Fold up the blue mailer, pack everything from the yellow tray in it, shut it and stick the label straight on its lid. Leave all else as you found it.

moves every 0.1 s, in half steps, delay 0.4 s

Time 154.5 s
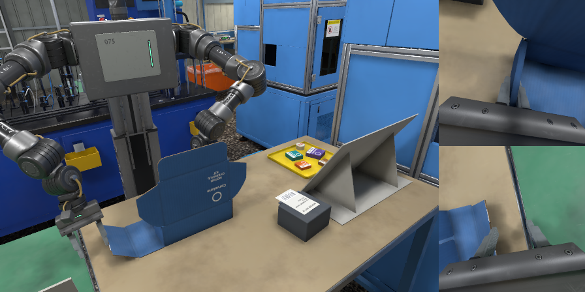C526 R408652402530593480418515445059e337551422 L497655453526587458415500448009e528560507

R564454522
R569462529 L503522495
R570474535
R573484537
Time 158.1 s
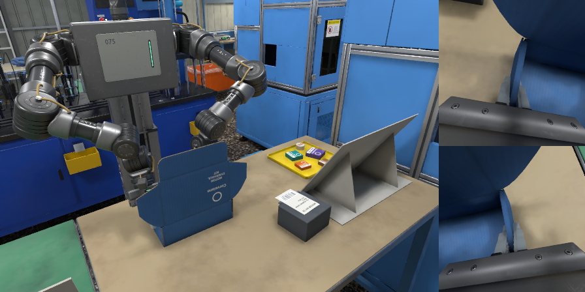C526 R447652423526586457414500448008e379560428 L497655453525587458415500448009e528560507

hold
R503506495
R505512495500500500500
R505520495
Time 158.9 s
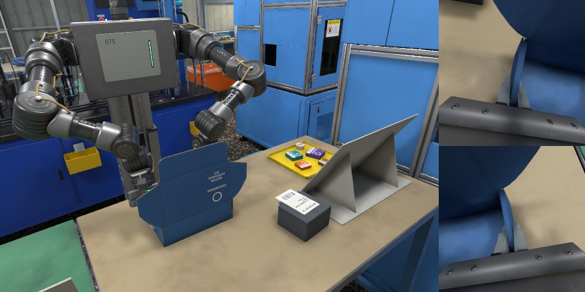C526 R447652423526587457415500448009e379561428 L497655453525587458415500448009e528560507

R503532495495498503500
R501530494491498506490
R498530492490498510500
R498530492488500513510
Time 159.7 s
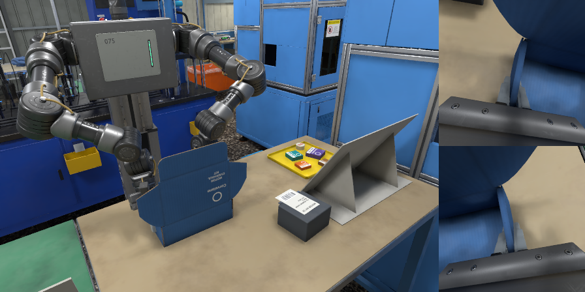C526 R447654422524587458415498448009e381561429 L497655453525587458415500448009e528560507

hold
R502526491492502500500
hold
hold
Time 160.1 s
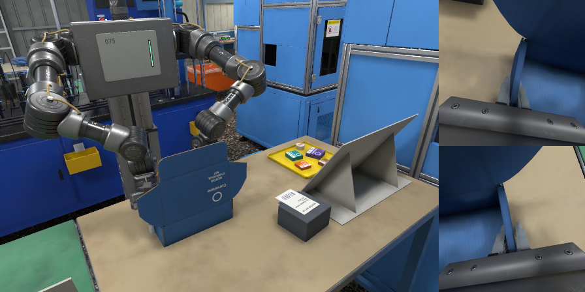C526 R446655422519588456415491447019e384562430 L497655453525587458415500448009e527560507

R505516493491500494509 L505506495491502494519
R507510493494500491500 L505490495
R507504495496502489500 L505464495
R507496495495502487500 L503436495493500495500
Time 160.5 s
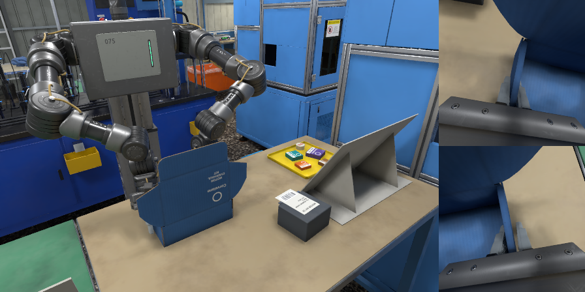C526 R446656422516588456415490448019e385562431 L497655453525587458415500448009e528560507

R506492499496500489500 L500410498
R504486501498500490500 L503402504498502498540e515434491
R504478501500500492500 L530424527504510499540e544438524
R504468501500500492500 L564454555508518498540e577454570
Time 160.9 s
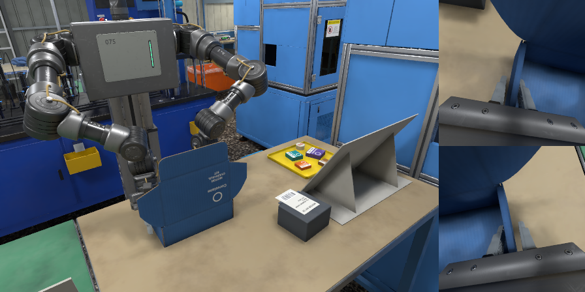C526 R446655422519588457415493448028e383562430 L498652453526586456414500448028e528559507

R504458501501500496500 L591484580510526500536e599472619
R505450503 L604500591510532500500e603482651
R502448502 L605506595510534500500e590484664
R498448500 L607506597510534500500
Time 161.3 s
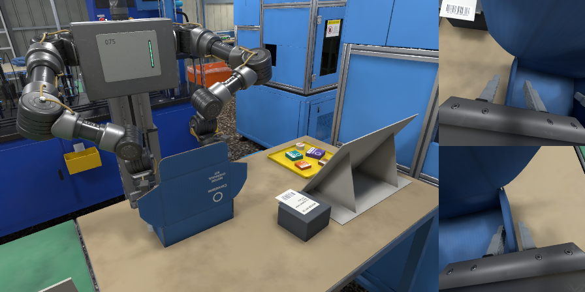C526 R447653422524587457415497448028e380560428 L498636454527585454414500449049e533547508

R493448497 L604504593510534500500
R491452494500500500491 L604504593508536500500
R485460489502500502500 L606504593508536500500
R476470484505500503500 L604506593506534501500
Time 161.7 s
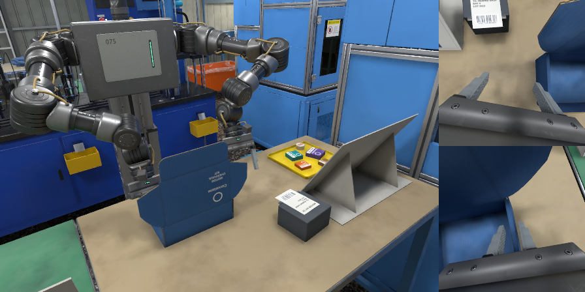C526 R448643422526587457415500448028e379555426 L519633472518588457405504469092e552543535

R467478476507500505500 L604504593506534501500
R460484471507500505500 L604504591504536501500
R457486468507500505500 L604502591504536501500e493480577
R455486468507500505500 L604504593504536501500
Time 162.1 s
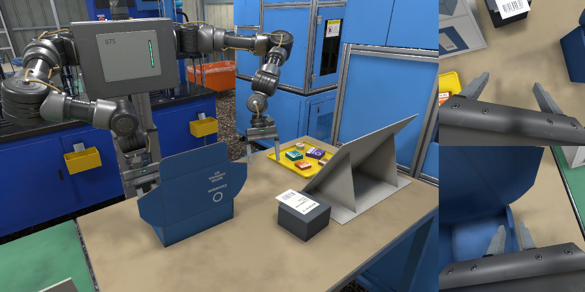C526 R446633421526587458415500448021e377548424 L540634490508591459400505493092e561539567

R457484468507500505500e455476489 L607504595504534501500
R457486470507500505500e460476492 L604506593502534502500
R457486470507500505500 L606504593500536502500
R455486468507500505500 L604506593500536502500
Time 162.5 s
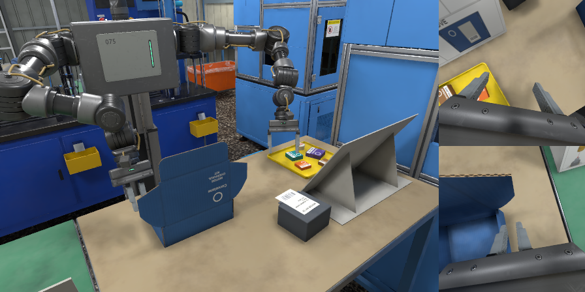C526 R439629416523589462415500448019e369544421 L561635509497592462402504517092e560536587

R457484468509500504500 L602506592500534502500
R457486470509500504500 L594512585500532502500
R457486468507500505500 L573536561500524500500
R460488471507500503500 L541560533500514500500
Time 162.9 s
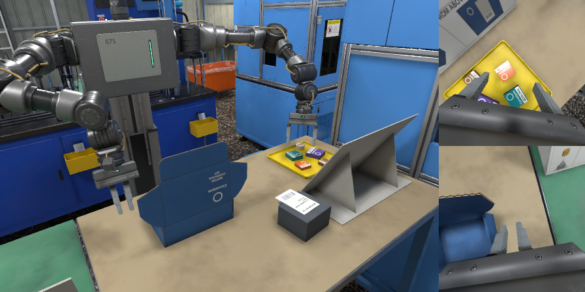C526 R430626410520592466415500448019e361540419 L583635528487593465409502540092e559535593

R474492481 L515552513
hold
hold
hold
